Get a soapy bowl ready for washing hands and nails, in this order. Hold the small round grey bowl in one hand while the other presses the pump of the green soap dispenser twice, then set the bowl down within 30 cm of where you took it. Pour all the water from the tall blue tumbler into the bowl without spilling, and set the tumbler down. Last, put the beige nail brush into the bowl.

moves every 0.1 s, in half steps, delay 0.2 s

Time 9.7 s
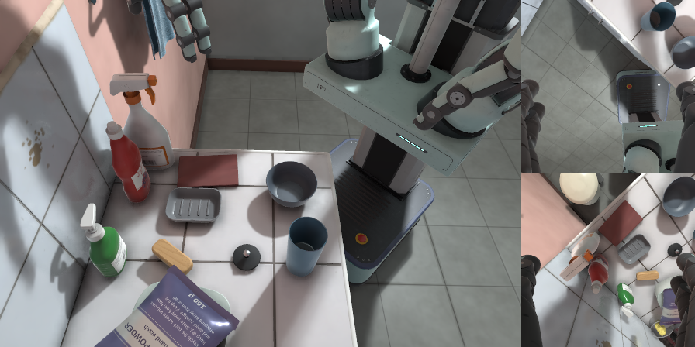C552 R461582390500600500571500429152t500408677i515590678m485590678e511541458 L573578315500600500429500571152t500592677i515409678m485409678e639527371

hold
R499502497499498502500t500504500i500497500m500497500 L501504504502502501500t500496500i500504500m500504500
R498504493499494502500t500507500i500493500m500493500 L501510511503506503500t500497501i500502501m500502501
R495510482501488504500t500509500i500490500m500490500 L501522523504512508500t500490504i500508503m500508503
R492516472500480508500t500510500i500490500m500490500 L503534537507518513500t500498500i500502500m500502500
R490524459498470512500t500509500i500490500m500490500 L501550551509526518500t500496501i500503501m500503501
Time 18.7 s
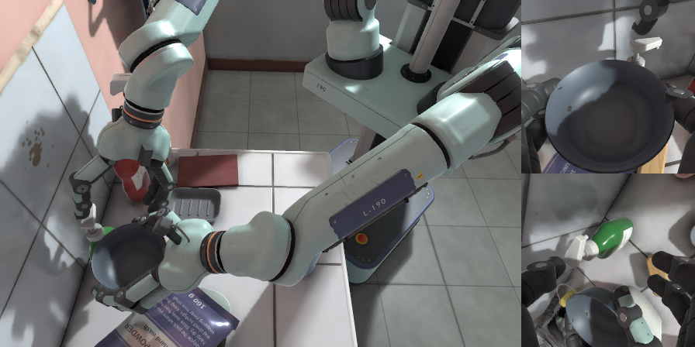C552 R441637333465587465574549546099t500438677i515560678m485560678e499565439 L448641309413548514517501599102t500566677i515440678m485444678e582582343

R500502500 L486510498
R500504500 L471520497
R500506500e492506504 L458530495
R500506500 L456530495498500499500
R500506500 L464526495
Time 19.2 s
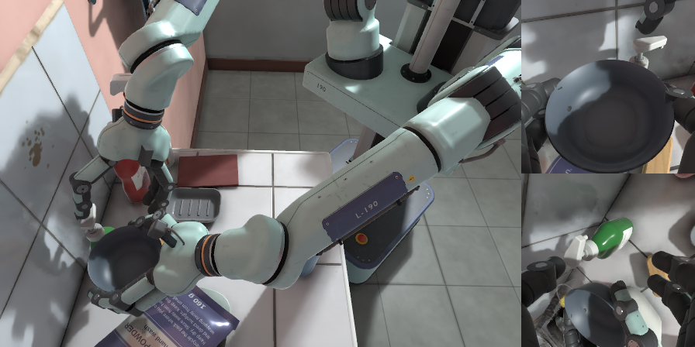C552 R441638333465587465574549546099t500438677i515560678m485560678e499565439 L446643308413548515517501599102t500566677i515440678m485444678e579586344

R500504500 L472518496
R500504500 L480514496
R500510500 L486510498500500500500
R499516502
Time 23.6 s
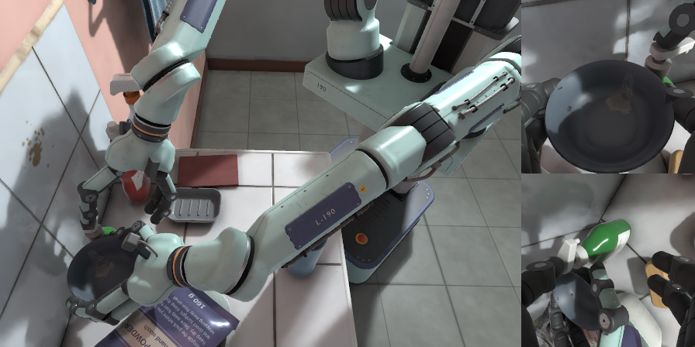C552 R441645333462585463573552544100t500438677i515560678m485560678e497566440 L436650307414548515517501599102t500566677i515440678m485444678e567607349

R500504500
R501492503
R501484503
R501482503
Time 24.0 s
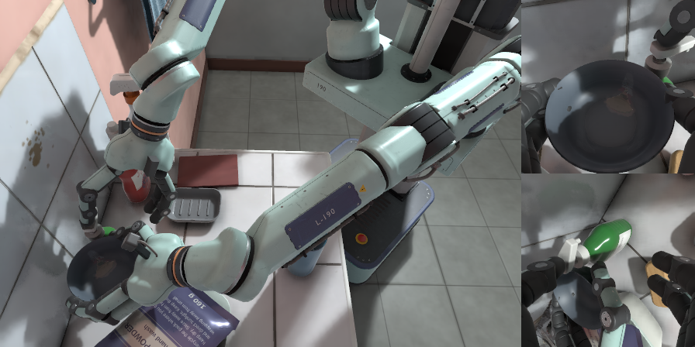C552 R441643333463585463573551545099t500439677i515560678m485560678e497566440 L436650307414548515517501599102t500566677i515440678m485444678e567607349

R502484501t500506500
R500490500t500503500
R500496500t500500499
Rt500495499
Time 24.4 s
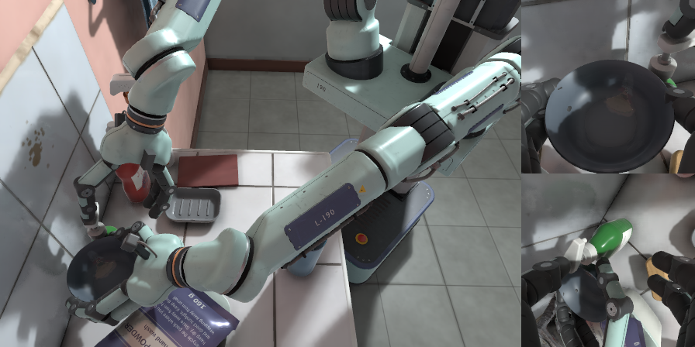C552 R441640333464586464574550545093t500445678i515560678m485560678e498566440 L436650307414548515517501599102t500566677i515440678m485444678e567607349

R500504500t500493499
R500514500t500494500
R500526500t500496500
R500532500
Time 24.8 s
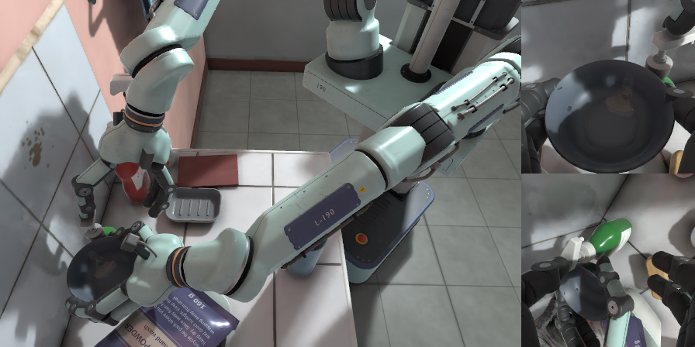C552 R441639333465587465574549546096t500442677i515560678m485560678e498566439 L436650307414548515517501599102t500566677i515440678m485444678e567607349

R502536501
R499534502
R499530502
R499524502t500506501
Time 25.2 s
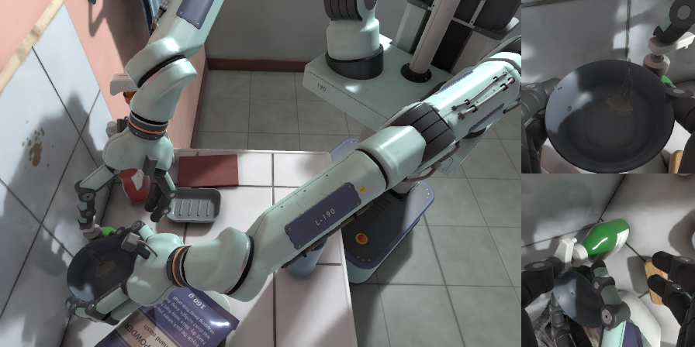C552 R441644333463586464574550545104t500434676i515560678m485560678e497567439 L436650307414548515517501598102t500566677i515440678m485444678e567607349

Rt500509502
R500508500t500511502
R500498500t500512502
R502486501t500512502
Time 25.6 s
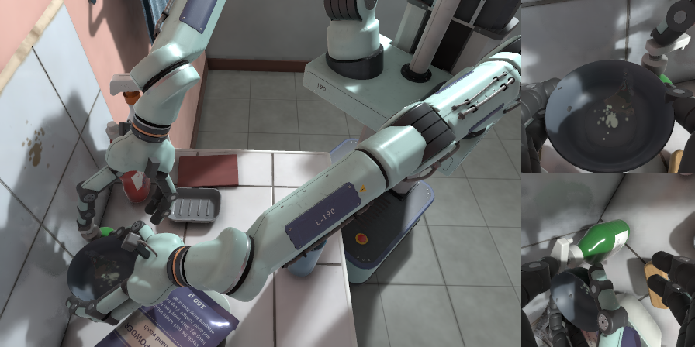C552 R441645333462585463573552544106t500431676i515560678m485560678e497566440 L436650307414548515517501599102t500566677i515440678m485444678e567607349

R502480501t500510501
R500472500t500508501
R500468500t500505500
R500462500
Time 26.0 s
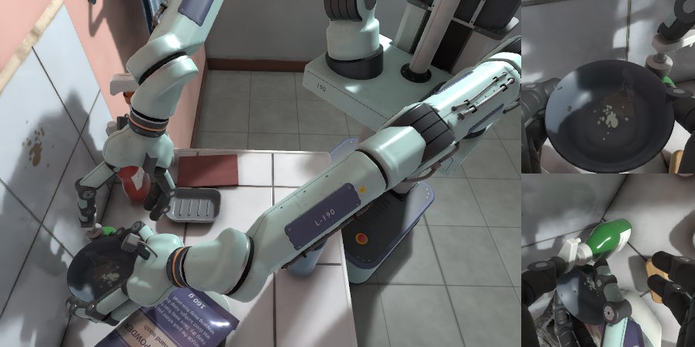C552 R441641333464586464574550545097t500441677i515560678m485560678e498565439 L436650307414548515517501599102t500566677i515440678m485444678e567607349

R502466501t500495499
R502478501t500494499
Rt500494499
hold
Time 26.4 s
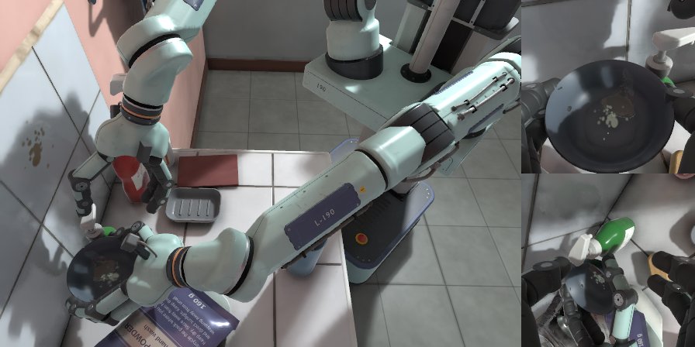C552 R441634333465587465574549545094t500444677i515560678m485560678e499564439 L436650307414548515517501599102t500566677i515440678m485444678e567607349

hold
hold
hold
hold
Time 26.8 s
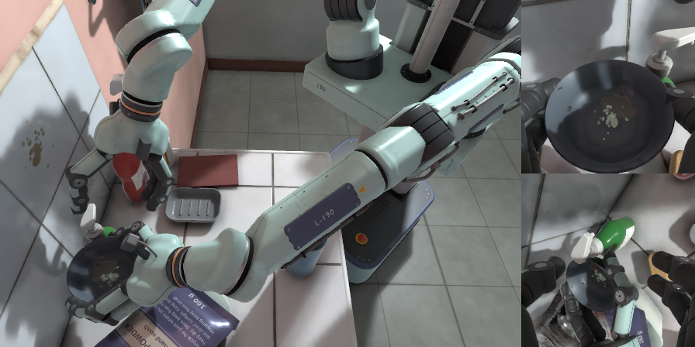C552 R441634333465587465574549546100t500438676i515560678m485560678e499564439 L436650307414548515517501598102t500566677i515440678m485444678e567607349

L510492501
L522484503
L535474502
L544472505
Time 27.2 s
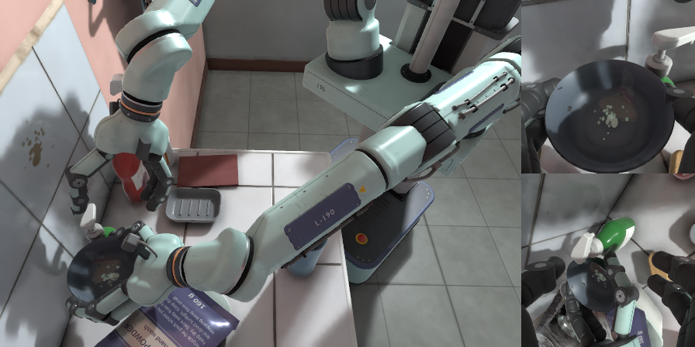C552 R441634333465587465574549546100t500438676i515560678m485560678e499564439 L436650307414548515517501598102t500566677i515440678m485444678e568605348

L551466505501498498500
L559462506501494498500
L565458505501492498500
L573460508501492498500
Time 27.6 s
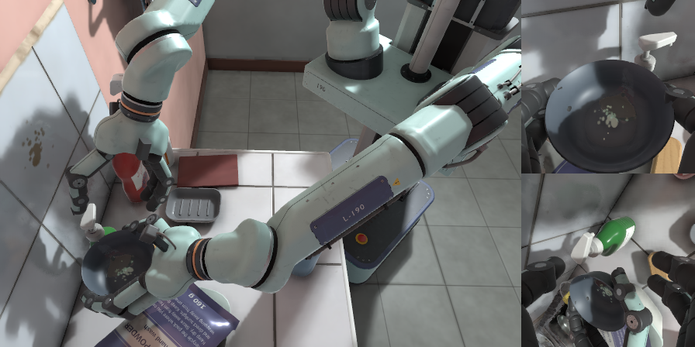C552 R441634333465587465574549546100t500438676i515560678m485560678e499564439 L446643308413548513516501599102t500566677i515440678m485444678e581582343

R500500500 L576462513501492498500
L573476527501490498500
L568494544500490500500
L560510556500492500500e572468483
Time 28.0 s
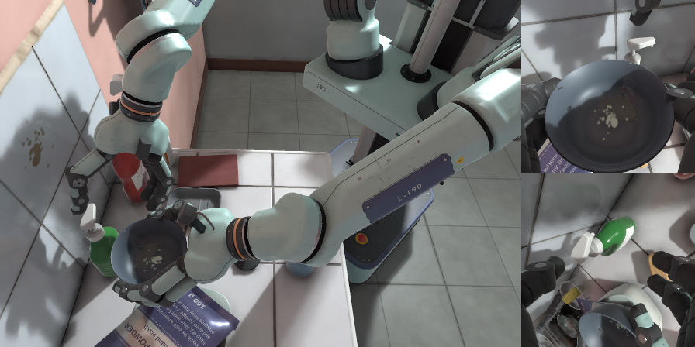C552 R441634333465587465574549546100t500438676i515560678m485560678e499564439 L461634310413548507508501600102t500566677i515440678m485444678e598565341

L545516550501494498500
L531518543501496498500
L524520539501496498500
L526522539
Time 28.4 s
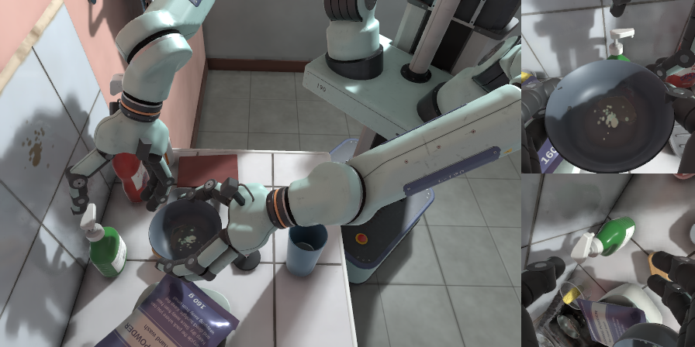C552 R441634333465587465574549546100t500438676i515560678m485560678e499564439 L472636320413549501502502600102t500566677i515440678m485444678e611563336

L528522546503498499500
L534524552502496501500e544562451
L539524558500494500500e537554461
L542528567500492500500e528550469
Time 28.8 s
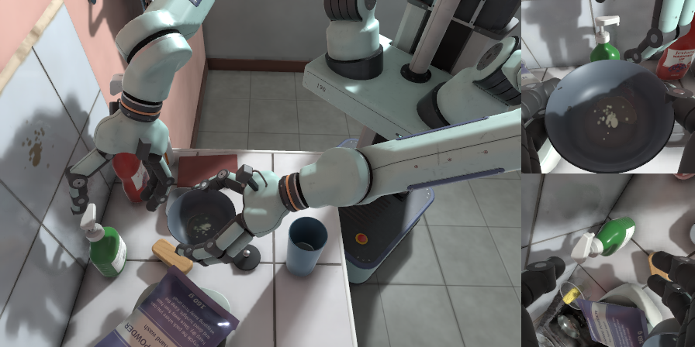C552 R441634333465587465574549546100t500438676i515560678m485560678e499564439 L478641329413550499499501600102t500566677i515440678m485444678e621573326

L549534580500490500500e521552473
L556542584500490500500
L561546581500490500500
L562548571499490502500
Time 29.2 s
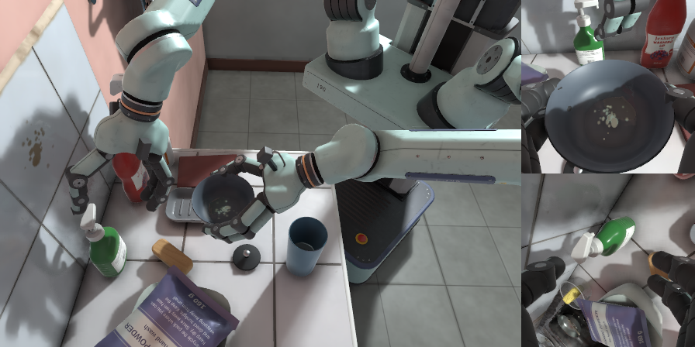C552 R441634333465587465574549546100t500438676i515560678m485560678e499564439 L486646342413550494494501600102t500566677i515440678m485444678e626581322

L560554556499490502500e502564480
L549552538500492500500e501562482
L533548523
L517544512500498500500
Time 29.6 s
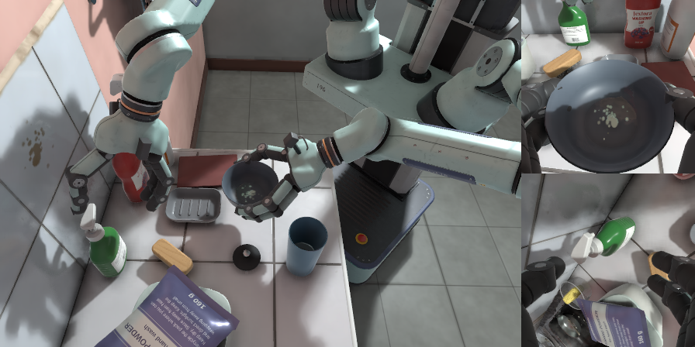C552 R441634333465587465574549546100t500438676i515560678m485560678e499564439 L500658358414549487485501599102t500566677i515440678m485444678e627597317

L509542505
L506538502
L502532501
L502522501
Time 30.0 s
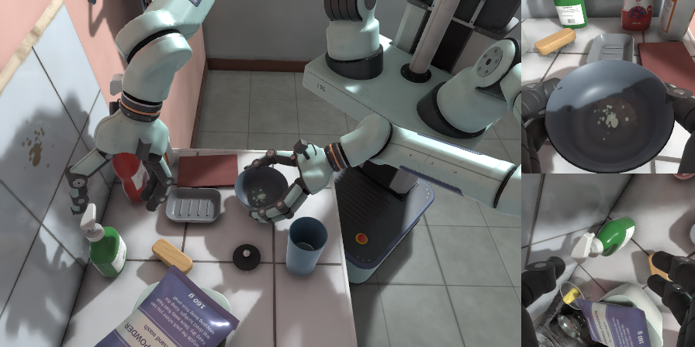C552 R441634333465587465574549546100t500438676i515560678m485560678e499564439 L503666361414548485484501599102t500566677i515440678m485444678e626606315

hold
hold
L499500502
hold
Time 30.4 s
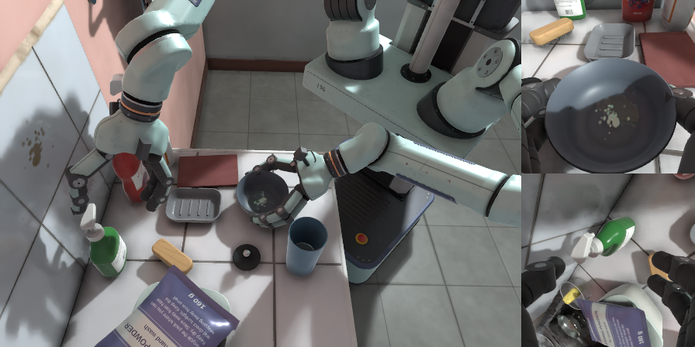C552 R441634333465587465574549546100t500438676i515560678m485560678e499564439 L503670361414549485484501599100t500565677i515441678m485446678e626608315

hold
hold
L500498500
L500496500
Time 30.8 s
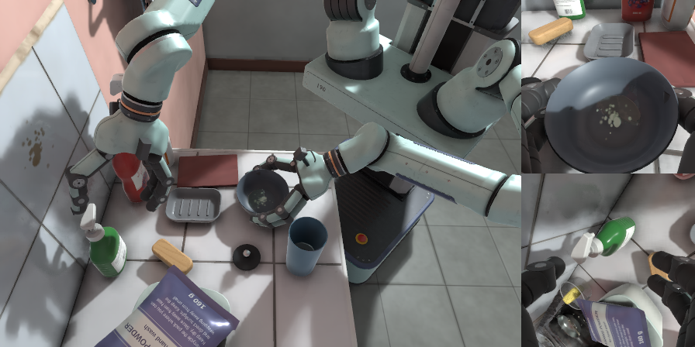C552 R441634333465587465574549546100t500438676i515560678m485560678e499564439 L503670361414549485484501599099t500565677i515441678m485447678e626608315

hold
hold
hold
hold
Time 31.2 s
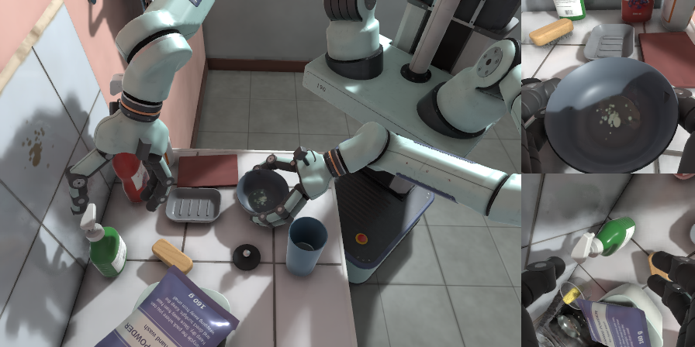C552 R441634333465587465574549546100t500438676i515560678m485560678e499564439 L503670361414549485484501599099t500565677i515441678m485447678e626608315

hold
hold
hold
hold
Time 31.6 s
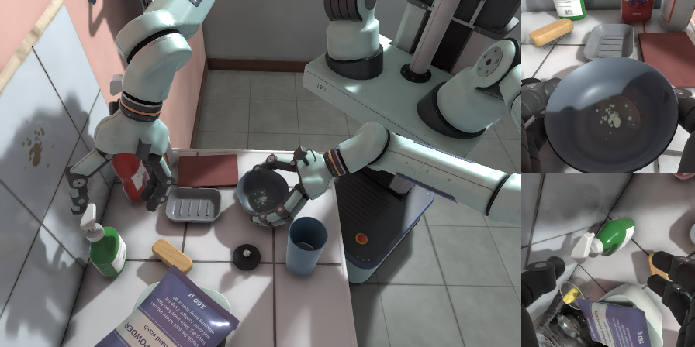C552 R441634333465587465574549546100t500438676i515560678m485560678e499564439 L503670361414549485484501599099t500565677i515441678m485447678e626608315

R502498501499504497500t500504500i500497500m500497500 L500502500t500495501i500507501m500503500
R504498501497508495500t500508500i500494500m500494500 L502504501t500499500i500501500m500501500
R506496500494516492500t500511500i500491500m500491500 Lt500501500i500499500m500499500
R510494501491524487500t500509500i500489500m500489500 L502500501
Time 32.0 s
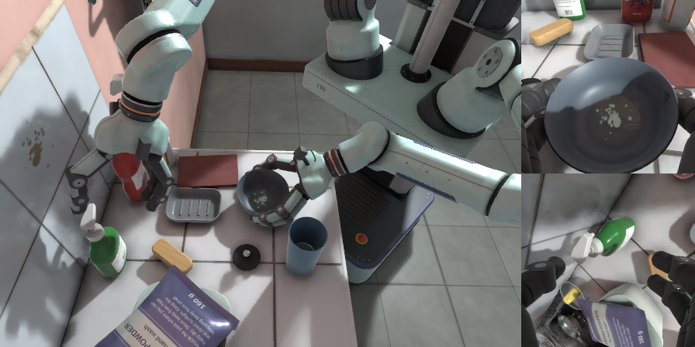C552 R441634333465587465575548545099t500439676i515560678m485560678e499564439 L503670361414549485484501599099t500565677i515441678m485447678e626608315

R514492502489532482500t500506500i500489500m500489500 Lm500499500
R516492501488540477500t500504500i500495500m500495500 L502498501t500501500i500499500m500499500
R521492500485550472500t500504500i500495500m500495500 L502496501t500504500i500496500m500496500
R523494501485558468500t500505500 L504494499t500509500i500492500m500490500
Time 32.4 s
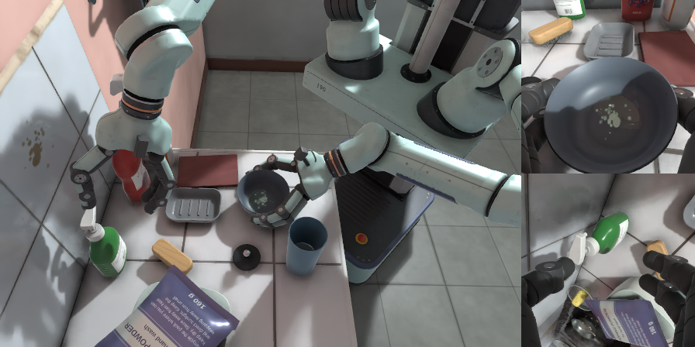C552 R443633333467588466585543529076t500450676i515548678m485548678e500563439 L504670361414549485484501599103t500567677i515439678m485445678e626608315

R521496500483562466500t500502500 L506490500t500511500i500490500m500485500
R519502500485562466500t500509499i500493499m500493499 L510486503i500490500m500484500
R517508499485564466500t500501500i500499500m500499500 L520470504e519474500
R518512497487564467500 L532454504t500501500e531456501
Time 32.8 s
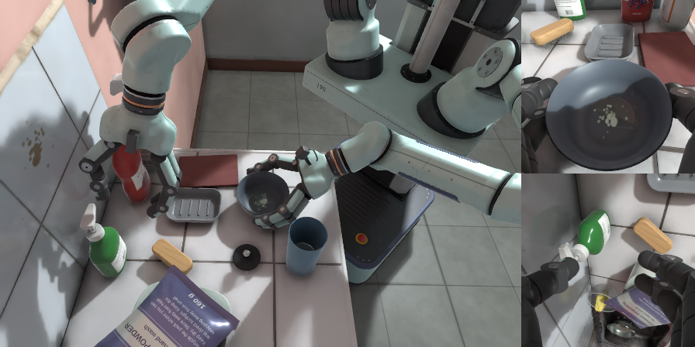C552 R448631333474591468596523488067t500455676i515544678m485544678e501564437 L504669361414549485484501599120t500575677i515431678m485435678e627607315

R516516496489564469500 L538442505t500499500e539436504
R514522496489564467500 L536436505501502498500t500498500e540422512
R510528495489566467500 L534422504501504496500e550402522
R506532494491566468500 L533412502501506496500e561390531
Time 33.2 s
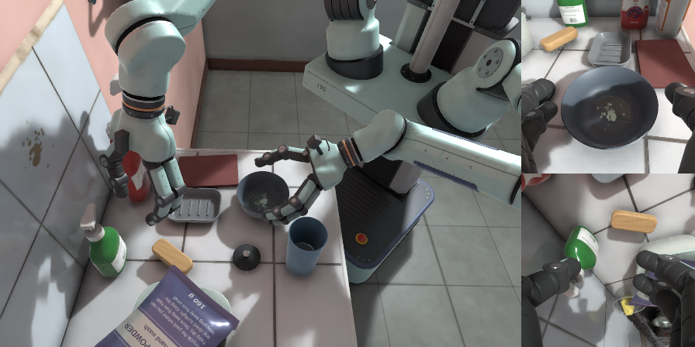C552 R452634333482594470579495439064t500456676i515542678m485542678e502567434 L511659362414549485484501599130t500578677i515425678m485425678e635594316

R506528494492562470500 L533408495499508496500e574396538
R508526494494560471500 L532414485499508496500
R508524494496558472500 L530428465501508496500
R508524494498558472500 L526444443501510496500
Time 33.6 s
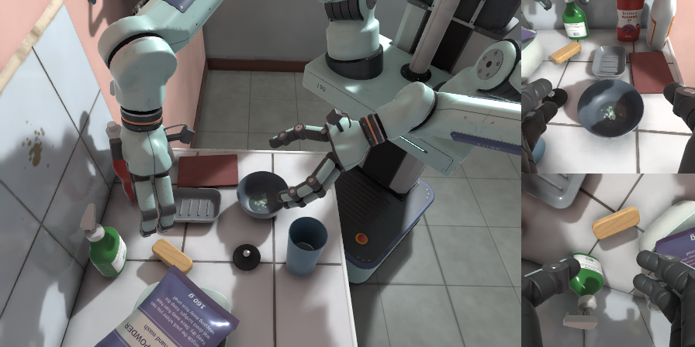C552 R454640332490595471540477411064t500456676i515542678m485542678e501572430 L518641362415551489488501599129t500577677i515425678m485425678e649572324

R507524492498558474500 L525462424501510496500
R507524492500558473500 L521478410501510496500
R506522494500560473500 L520494408501508496500
R507522492503560471500 L524510407501508496500
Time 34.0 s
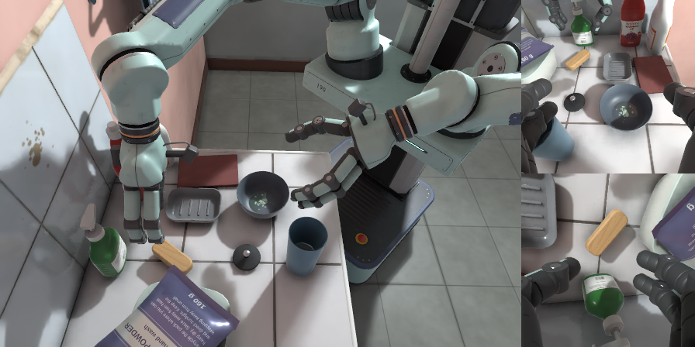C552 R456646330497596472494472404064t500456676i515542678m485542678e502578426 L524631350416554495495501600130t500577677i515425678m485425678e663555338

R507522492502560473500 L533526412501510496500
R507520490503554476500 L539548426501512496500
R507522492503548478500 L543566442499510496500
R507534492501538482500 L541572460499508496500
